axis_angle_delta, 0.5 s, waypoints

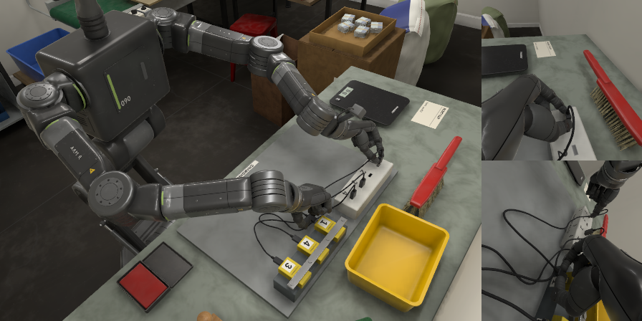R 654 -59 53, 31 0 -95, 12 99 4, 3, tips 18 34 106, 19 58 108, 7 45 64, -10 42 57, -22 42 52. L 725 189 82, 64 -8 -77, -12 -99 1, 4, tips 14 -33 125, 16 -59 126, 7 -45 64, -10 -42 57, -22 -41 52. Base. Camera 830 -561 790, -42 57 -71, 85 52 -8

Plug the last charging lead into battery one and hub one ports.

right position: 0.2 0.0 0.0; rotation: -0.04 -0.79 -0.61 0.1; gripper: 0.0; thumb: -0.1 0.8 -0.3; index: 0.1 -0.6 -0.4; middle: 0.0 0.0 -0.1; ring: 0.0 0.0 -0.1; little: 0.0 0.0 -0.1
left position: 0.0 -0.6 -0.2; rotation: 0.48 0.36 0.80 0.1; gripper: 0.0; thumb: 0.0 -1.0 -0.3; index: 0.2 1.1 -0.3; middle: 0.0 0.0 0.1; ring: 0.0 0.0 0.0; little: 0.0 0.0 0.0
base: 0.0 0.0 0.0
